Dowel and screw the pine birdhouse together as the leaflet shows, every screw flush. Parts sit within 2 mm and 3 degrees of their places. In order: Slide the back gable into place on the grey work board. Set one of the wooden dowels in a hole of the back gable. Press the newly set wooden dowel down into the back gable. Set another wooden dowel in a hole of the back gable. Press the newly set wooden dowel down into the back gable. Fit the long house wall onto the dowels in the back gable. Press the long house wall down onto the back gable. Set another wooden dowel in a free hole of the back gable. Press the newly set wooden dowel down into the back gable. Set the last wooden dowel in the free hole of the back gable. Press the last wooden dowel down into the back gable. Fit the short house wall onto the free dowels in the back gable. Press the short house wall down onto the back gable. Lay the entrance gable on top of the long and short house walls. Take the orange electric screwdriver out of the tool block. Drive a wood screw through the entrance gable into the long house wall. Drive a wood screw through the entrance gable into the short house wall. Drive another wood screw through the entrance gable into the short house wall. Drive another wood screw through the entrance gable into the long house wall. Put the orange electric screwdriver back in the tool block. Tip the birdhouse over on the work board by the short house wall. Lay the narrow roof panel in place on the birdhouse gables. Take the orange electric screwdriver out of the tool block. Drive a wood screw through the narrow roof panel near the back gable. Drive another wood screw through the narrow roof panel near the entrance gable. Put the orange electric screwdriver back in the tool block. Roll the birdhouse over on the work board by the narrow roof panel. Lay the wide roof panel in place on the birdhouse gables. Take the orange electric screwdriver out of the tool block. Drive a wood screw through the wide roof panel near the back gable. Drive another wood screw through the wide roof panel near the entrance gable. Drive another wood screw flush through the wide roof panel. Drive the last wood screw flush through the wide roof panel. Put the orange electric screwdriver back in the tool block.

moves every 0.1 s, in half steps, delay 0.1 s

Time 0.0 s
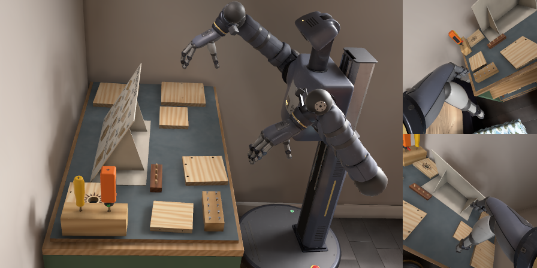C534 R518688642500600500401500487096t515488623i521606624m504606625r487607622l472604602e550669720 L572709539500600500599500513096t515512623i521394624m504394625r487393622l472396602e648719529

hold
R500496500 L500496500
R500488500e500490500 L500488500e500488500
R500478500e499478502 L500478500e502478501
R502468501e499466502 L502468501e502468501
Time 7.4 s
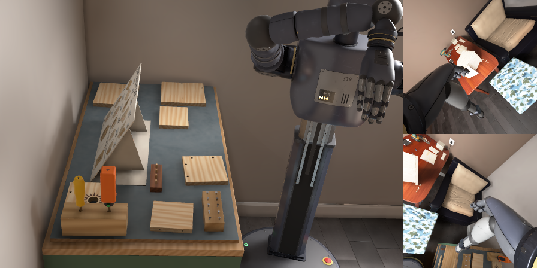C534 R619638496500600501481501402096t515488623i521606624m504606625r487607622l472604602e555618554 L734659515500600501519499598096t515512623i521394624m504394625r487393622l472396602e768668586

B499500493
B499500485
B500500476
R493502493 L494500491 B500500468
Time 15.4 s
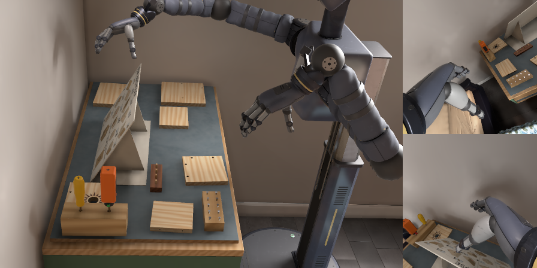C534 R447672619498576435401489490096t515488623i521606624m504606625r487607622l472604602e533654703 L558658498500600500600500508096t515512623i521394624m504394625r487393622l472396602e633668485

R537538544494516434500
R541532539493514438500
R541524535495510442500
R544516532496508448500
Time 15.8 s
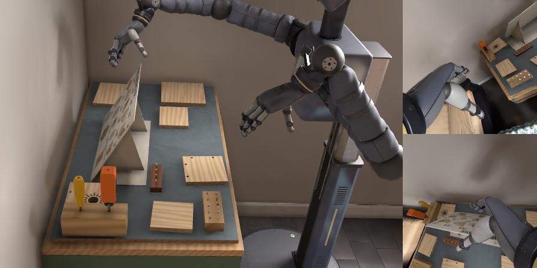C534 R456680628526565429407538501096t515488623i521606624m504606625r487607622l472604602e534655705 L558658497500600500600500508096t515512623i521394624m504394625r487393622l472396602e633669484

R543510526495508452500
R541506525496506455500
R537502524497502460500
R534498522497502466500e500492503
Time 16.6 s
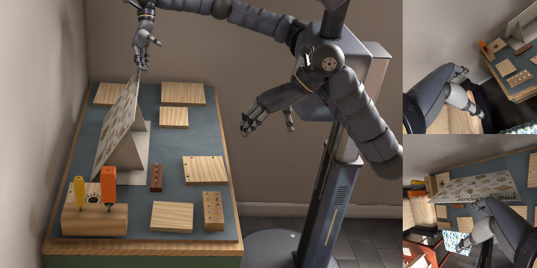C534 R473680638552538423444583503096t515488623i521606624m504606625r487607622l472604602e535655707 L558658497500600500600500508096t515512623i521394624m504394625r487393622l472396602e633669484

R511496508499500487500
R509496504500500493500
R506498502500500497500
hold
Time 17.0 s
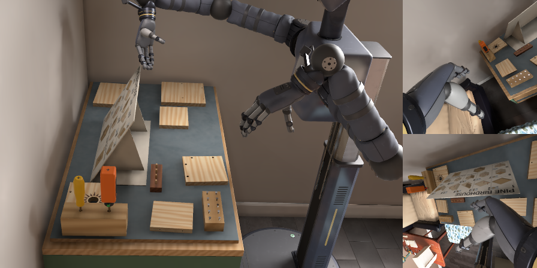C534 R476679639555533423451587503096t515488623i521606624m504606625r487607622l472604602e535656708 L558658497500600500600500508096t515512623i521394624m504394625r487393622l472396602e633669484

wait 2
Ri500501500
Rt500495498i500507497m500503498r500501499
Rt498486493i500515492m500511494r500507496l500503498
Rt500480487i500518488m500519488r500514492l500508495
Rt500481486i500519485m500520485r500516489l498516487
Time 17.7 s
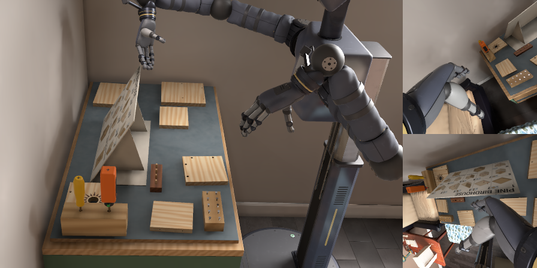C534 R476679640555533423451587502096t515483621i521610622m504610623r487608620l472605602e535656708 L558658497500600500600500508096t515512623i521394624m504394625r487393622l472396602e633669484

Rt501488489i500513488m500514488r500516488l498517484
Rr500512490
Ri500503497l499507492
Rt500499499l499504495
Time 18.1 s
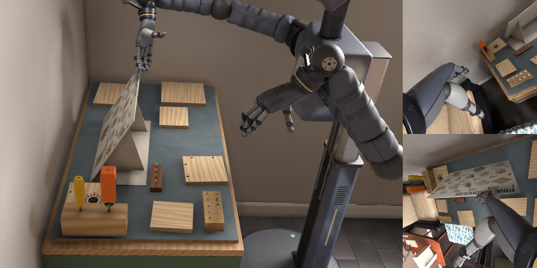C534 R476679640555533423451587502096t515464607i521629608m504629608r487628607l470621588e535656708 L558658497500600500600500508096t515512623i521394624m504394625r487393622l472396602e633669484

R505506496502498501500
R515522486507494507500
R526540474511492515500
R537558463514488522500
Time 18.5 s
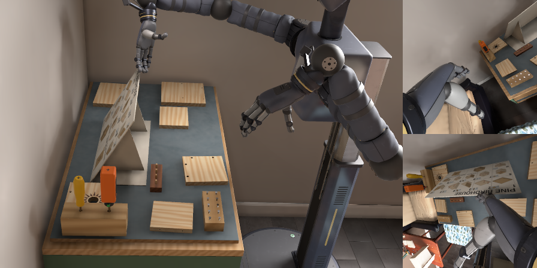C534 R477681638555536425449586503096t515464606i521630607m504630608r487631605l469625583e535656709 L558658497500600500600500508096t515512623i521394624m504394625r487393622l472396602e633669484

R547570455518484526500
R554578450521484530500
R553580447522484531500e500500503
R555582448522482531500e496496492
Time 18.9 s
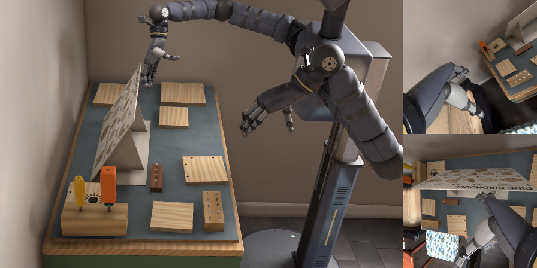C534 R487697629554556437433574508096t515463606i521630607m504630608r487631604l469625583e537659713 L558658498500600500600500508096t515512623i521394624m504394625r487393622l472396602e633669484

R556580447521482530500e493500485
R556582447521484530500e489504475
R556582447522484531500e483500458
R556582447522482531500e482500450
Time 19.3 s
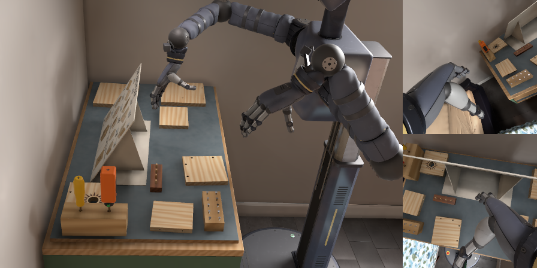C534 R499716618546577455417554508096t515463606i521630607m504630608r487631604l469625583e535659710 L558658497500600500600500508096t515512623i521394624m504394625r487393622l472396602e633668484

R556582447521482530500
R556582447521482530500
R556584447521482532500
R555584448521484532500
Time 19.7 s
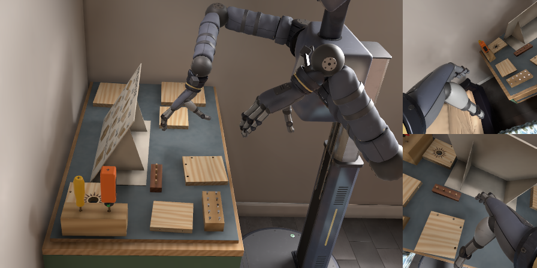C534 R511735607531592474406533503096t515463606i521630607m504630608r487631604l469625583e531661696 L558658497500600500600500508096t515512623i521394624m504394625r487393622l472396602e633669484

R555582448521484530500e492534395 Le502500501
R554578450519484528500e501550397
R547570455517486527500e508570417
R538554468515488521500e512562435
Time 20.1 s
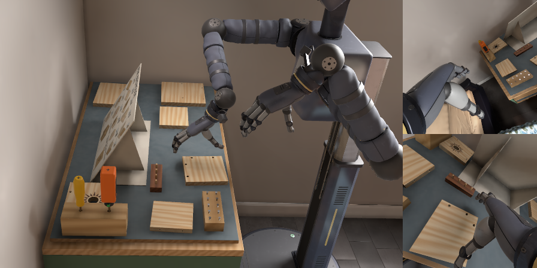C534 R522754596511599492401510493096t515463606i521630607m504630608r487631604l469625583e529670674 L558658497500600500600500508096t515512623i521394624m504394625r487393622l472396602e633668485

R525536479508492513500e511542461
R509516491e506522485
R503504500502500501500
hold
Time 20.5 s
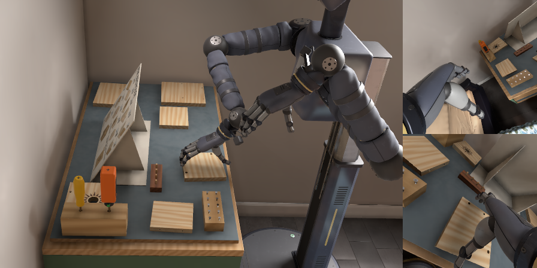C534 R528762591500600499401500488096t515463606i521630607m504630608r487631604l469625583e531680664 L558658497500600500600500508096t515512623i521394624m504394625r487393622l472396602e633668484

hold
R499478502
R499460509
R491480536500498500500
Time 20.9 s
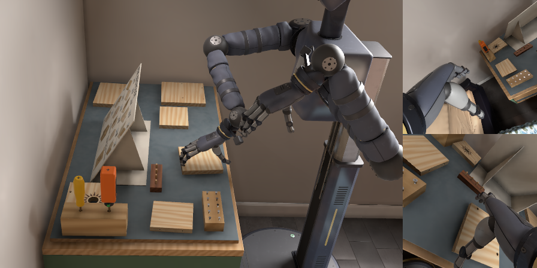C534 R527759591500600500401500488096t515463606i521630607m504630608r487631604l469625583e530677666 L558658497500600500600500508096t515512623i521394624m504394625r487393622l472396602e633668484

R485514561500496500500e494508563
R484526563e500528569
R488524548500498500500
R494514525500498500500
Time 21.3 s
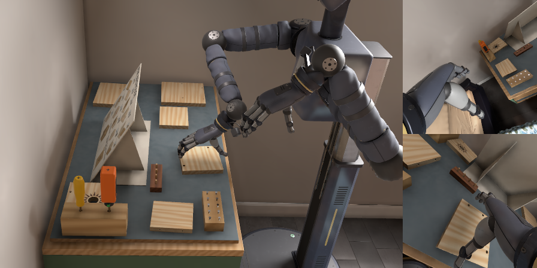C534 R525760601500600500401500486096t515463606i521630607m504630608r487631604l469625583e530679676 L558658497500600500600500509096t515512623i521394624m504394625r487393622l472396602e633669484

hold
hold
hold
R499512509e504520515
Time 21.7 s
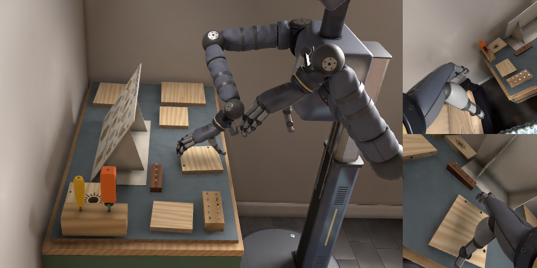C534 R524762604500600500401500485096t515463606i521630607m504630608r487631604l469625583e530681680 L558658497500600500600500508096t515512623i521394624m504394625r487393622l472396602e633669484

R497522515e508538526
R498526513
R498526506
R499528502
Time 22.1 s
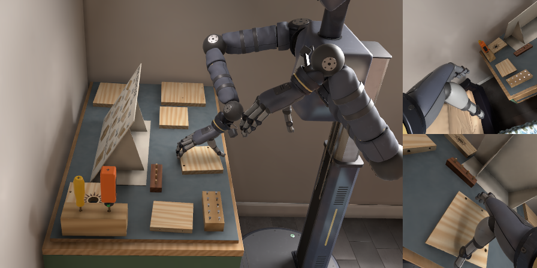C534 R524766607500600500401500485096t515463606i521630607m504630608r487631604l469625583e531686683 L558658498500600500600500508096t515512623i521394624m504394625r487393622l472396602e633669484

R501524498
R500514500
hold
Rt501501501i500499501
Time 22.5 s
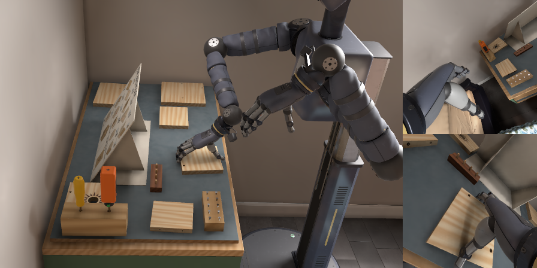C534 R524770606501600500401501485096t514463605i521631606m504630608r487631604l469625583e532689683 L558658497500600500600500508096t515512623i521394624m504394625r487393622l472396602e633669484

R499508502
Rt500505505m500496504r500496504l501497504
Rt500505506m500495505r500495505l501496505
Rt500501501m501500500r500495505l501496505
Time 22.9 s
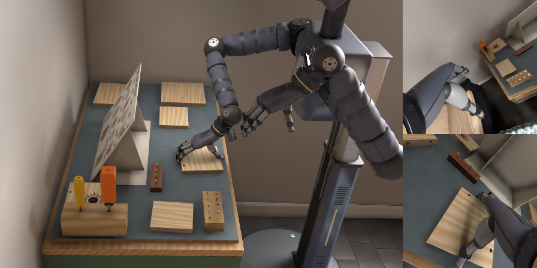C534 R524770607501600500401501485096t515463606i521631606m504630608r487630605l469625584e532689683 L558658497500600500600500508096t515512623i521394624m504394625r487393622l472396602e633669484

Rt500505504i500496503m500500499r500498501
Rt500505503r500497501
hold
Rm500499500r500498501
Rr500499500
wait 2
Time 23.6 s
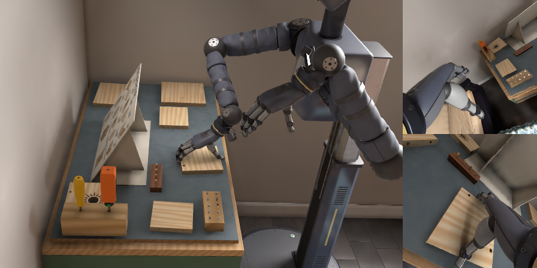C534 R524770607501600500401501485096t515464606i521630607m504630608r487630606l470621589e532689683 L558658497500600500600500508096t515512623i521394624m504394625r487393622l472396602e633669484

R499504502r501500500
R497502500
R485502489500504503500
R473500476500506503500
R465502467500508503500t502505504r500499501
R460502463499510502500i500498501e501502461
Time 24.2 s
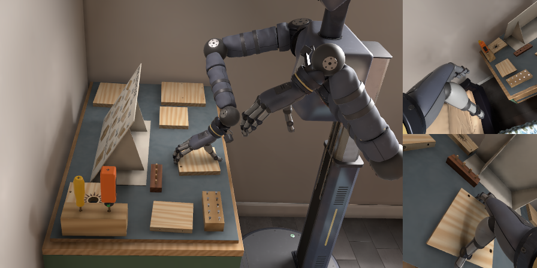C534 R519770602501600501401501489096t514464606i521629608m504629608r488630606l470621589e532689679 L558658498500600500600500508096t515512623i521394624m504394625r487393622l472396602e633669484

R463502463499510502500r499499501e501500461
R469502471500508503500r499498501
R482504484
hold
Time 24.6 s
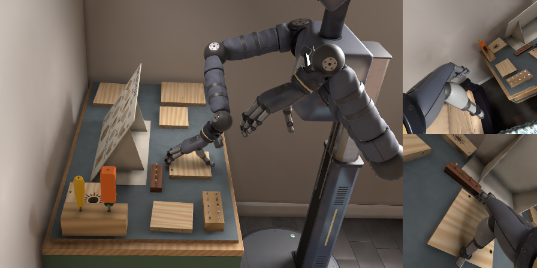C534 R513770596501600500400501494096t515464606i521629608m504629608r487628607l470621589e532689672 L558658497500600500600500508096t515512623i521394624m504394625r487393622l472396602e633669484

hold
hold
R498500499500500500500
hold
